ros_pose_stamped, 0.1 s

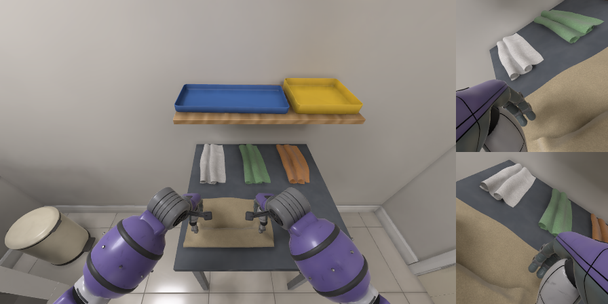R 388 -103 64, -18 7 -98, 98 1 -18, 56, tips 15 11 124, 21 83 125, 4 82 125, -13 83 122. L 388 101 64, -18 -7 -98, -98 0 18, 56, tips 15 -11 124, 21 -83 125, 4 -83 125, -13 -83 122. Base. Head 0 45. Camera 132 0 631, 71 0 -70, 0 -100 0
right_pose: {position: {x: 0.3879, y: -0.1033, z: 0.0642}, orientation: {x: -0.703, y: -0.705, z: 0.038, w: 0.086}}
right_gripper: {position: 0.0561}
right_thumb: {thumb_x: 0.0146, thumb_y: 0.0114, thumb_z: 0.1244}
right_index: {index_x: 0.0210, index_y: 0.0826, index_z: 0.1250}
right_middle: {middle_x: 0.0038, middle_y: 0.0825, middle_z: 0.1251}
right_ring: {ring_x: -0.0127, ring_y: 0.0833, ring_z: 0.1216}
left_pose: {position: {x: 0.3879, y: 0.1005, z: 0.0636}, orientation: {x: 0.705, y: -0.703, z: -0.040, w: 0.087}}
left_gripper: {position: 0.0565}
left_thumb: {thumb_x: 0.0149, thumb_y: -0.0112, thumb_z: 0.1239}
left_index: {index_x: 0.0213, index_y: -0.0826, index_z: 0.1249}
left_middle: {middle_x: 0.0037, middle_y: -0.0826, middle_z: 0.1252}
left_ring: {ring_x: -0.0129, ring_y: -0.0833, ring_z: 0.1218}
base: {forward: 0.0000, left: 0.0000, turn_left: 0.000}
head: {pan: -0.001, tilt: 0.780}

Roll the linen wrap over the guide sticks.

right_pose: {position: {x: 0.3712, y: -0.0923, z: 0.0611}, orientation: {x: -0.704, y: -0.706, z: -0.011, w: 0.080}}
right_gripper: {position: 0.0612}
right_thumb: {thumb_x: 0.0146, thumb_y: 0.0094, thumb_z: 0.1244}
right_index: {index_x: 0.0210, index_y: 0.0846, index_z: 0.1250}
right_middle: {middle_x: 0.0038, middle_y: 0.0845, middle_z: 0.1251}
right_ring: {ring_x: -0.0127, ring_y: 0.0852, ring_z: 0.1216}
left_pose: {position: {x: 0.3712, y: 0.0885, z: 0.0605}, orientation: {x: 0.706, y: -0.704, z: 0.009, w: 0.081}}
left_gripper: {position: 0.0618}
left_thumb: {thumb_x: 0.0149, thumb_y: -0.0092, thumb_z: 0.1239}
left_index: {index_x: 0.0213, index_y: -0.0846, index_z: 0.1249}
left_middle: {middle_x: 0.0037, middle_y: -0.0846, middle_z: 0.1252}
left_ring: {ring_x: -0.0129, ring_y: -0.0853, ring_z: 0.1218}
base: {forward: -0.0001, left: 0.0000, turn_left: 0.000}
